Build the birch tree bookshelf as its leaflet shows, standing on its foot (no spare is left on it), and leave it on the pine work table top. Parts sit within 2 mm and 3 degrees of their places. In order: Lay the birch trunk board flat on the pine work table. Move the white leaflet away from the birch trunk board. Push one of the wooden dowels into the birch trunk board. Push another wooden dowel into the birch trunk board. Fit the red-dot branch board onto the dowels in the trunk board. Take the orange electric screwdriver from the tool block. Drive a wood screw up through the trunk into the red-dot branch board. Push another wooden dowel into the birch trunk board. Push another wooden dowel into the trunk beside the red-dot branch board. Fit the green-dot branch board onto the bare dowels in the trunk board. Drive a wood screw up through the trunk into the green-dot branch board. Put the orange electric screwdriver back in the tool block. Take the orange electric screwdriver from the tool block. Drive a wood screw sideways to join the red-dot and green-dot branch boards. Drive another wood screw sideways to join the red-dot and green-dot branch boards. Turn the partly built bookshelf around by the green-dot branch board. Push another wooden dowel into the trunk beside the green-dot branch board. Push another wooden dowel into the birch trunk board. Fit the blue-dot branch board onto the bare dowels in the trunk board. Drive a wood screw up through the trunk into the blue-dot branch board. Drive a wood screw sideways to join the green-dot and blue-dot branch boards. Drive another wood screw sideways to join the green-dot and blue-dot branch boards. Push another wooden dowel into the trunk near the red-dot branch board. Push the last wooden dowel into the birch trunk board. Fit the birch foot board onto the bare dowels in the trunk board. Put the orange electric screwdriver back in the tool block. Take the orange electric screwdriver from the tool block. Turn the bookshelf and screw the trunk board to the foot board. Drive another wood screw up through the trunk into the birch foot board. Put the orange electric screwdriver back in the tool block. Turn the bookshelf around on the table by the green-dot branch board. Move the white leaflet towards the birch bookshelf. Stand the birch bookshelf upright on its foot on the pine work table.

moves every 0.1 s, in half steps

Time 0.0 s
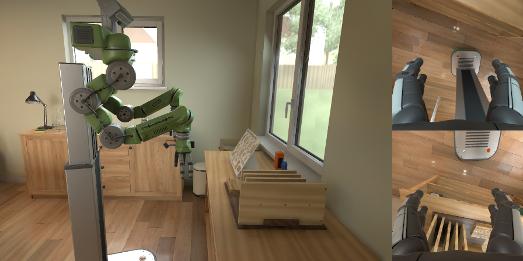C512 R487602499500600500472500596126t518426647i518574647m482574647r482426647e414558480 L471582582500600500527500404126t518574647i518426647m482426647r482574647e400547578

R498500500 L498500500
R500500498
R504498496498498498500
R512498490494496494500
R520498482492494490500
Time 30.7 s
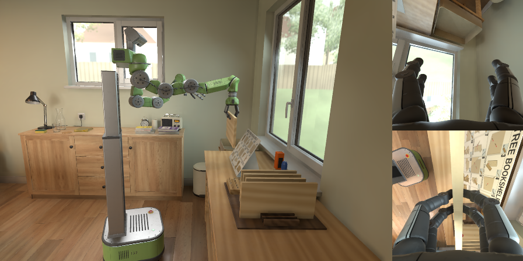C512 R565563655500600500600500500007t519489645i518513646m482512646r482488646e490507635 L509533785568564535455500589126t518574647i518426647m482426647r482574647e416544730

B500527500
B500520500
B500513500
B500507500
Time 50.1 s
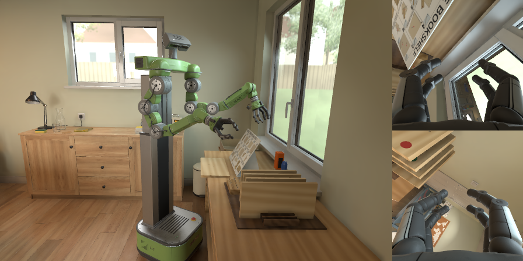C512 R551565543569526432555420525036t518474647i518526647m482526647r482474646e440580613 L625568661540590485575478562068t518546647i518462647m482462647r482538647e534550687

R526454468488488534500 L480538510518530516500t500491500i500505500m500505500r500495500
R520458476488488534500 L480536510518528516500t500492500i500505500m500505500r500495500
R514458484488488534500 L478534510518530516500t500489500i500504500m500503500r500496500
R510458490488486534500 L476532510516530516500t500496499i500509498m500509498r500491498
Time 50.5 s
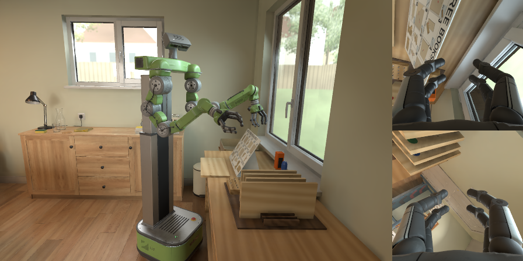C512 R555556539567537436569438537036t518474647i518526647m482526647r482474646e453576607 L620576663526596489589481541050t518535647i518469647m482469647r482531647e536549686

R502460494488484534500 L476530512514532518500t500483496i500528492m500528492r500472492
R496462494488484534500 L476528514514532518500t500497500i500500499m500501500r500500499
R490464488488484532500 L474528514514532518500t500498501i500494502m500494502r500506502
R484468480488484532500 L474526512512532516500
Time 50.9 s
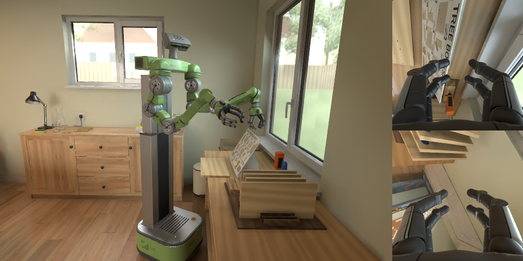C512 R555549537565547439576461551036t518474647i518526647m482526647r482474646e461570603 L615583666511599495598490518039t518529647i518474646m482475646r482526646e537548686

R478472466490482532500 L476524512510530516500
R474480454490480532500 L478520512510528514500m500497500
R470488438490480532500 L482514508508520512500i500499500r500501500
R468496424490480530500 L486508506504514508500
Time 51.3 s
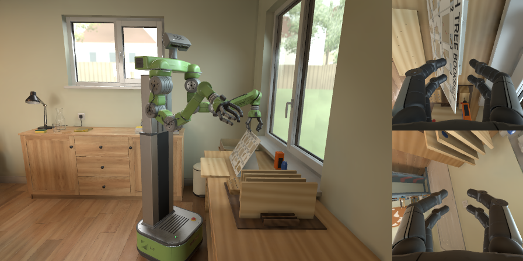C512 R550546526561557444575483564036t518474647i518526647m482526647r482474646e466564596 L611587668501600500600499500043t518530647i518471647m482470647r482529647e538547686

R468500416490480528500 L492502502
R468504418492482524500 L496500502
R474504436494488518500e506488470 Le502490500
R482504458496492512500e508490468
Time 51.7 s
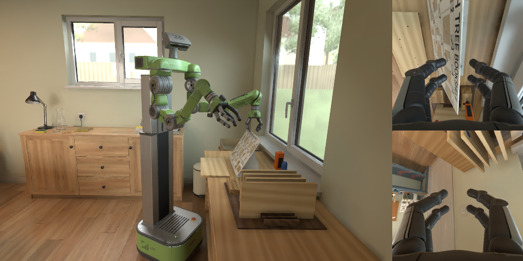C512 R544547510557563448568498573036t518474647i518526647m482526647r482474646e469559586 L610587668500600500600500498044t518530647i518470647m482470647r482530647e538546686

R490500480498496506500e506496482 L498498502500500500500
Re504500492
hold
hold
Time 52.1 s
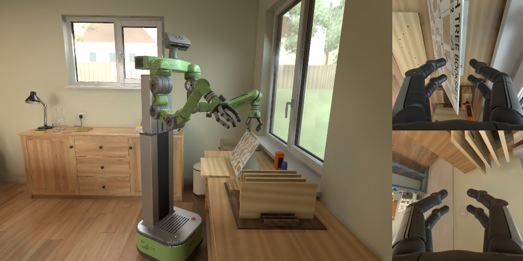C512 R544547509557564449567500574036t518474647i518526647m482526647r482474646e470559584 L610587668500600500600500498044t518530647i518470647m482470647r482530647e538546686

hold
hold
R500500500
hold
L498500500
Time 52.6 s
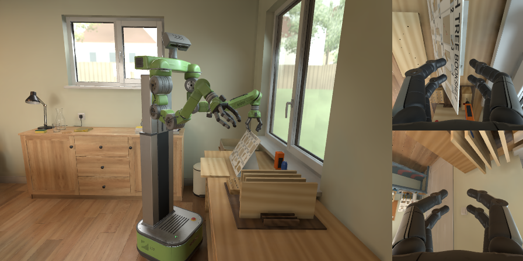C512 R544548508557564448567500574036t518474647i518526647m482526647r482474646e470559584 L610587668500600500600500498044t518530647i518470647m482470647r482530647e538546686

hold
hold
hold
L496508500
L494516500
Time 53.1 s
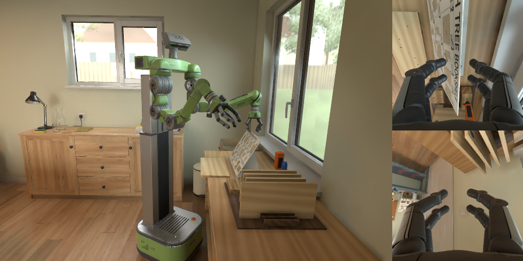C512 R544547508557564448567500574036t518474647i518526647m482526647r482474646e470559584 L610588668500600500600500498044t518530647i518470647m482470647r482530647e538546686

L494524500
L496526500
L496528500
L498526500
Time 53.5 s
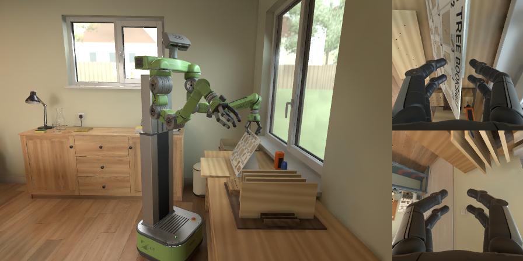C512 R544547508557564448567500574036t518474647i518526647m482526647r482474646e470559584 L610594668500600500600500498044t518530647i518470647m482470647r482530647e537550686

L498522500
L498518502
L498514502
L498508500
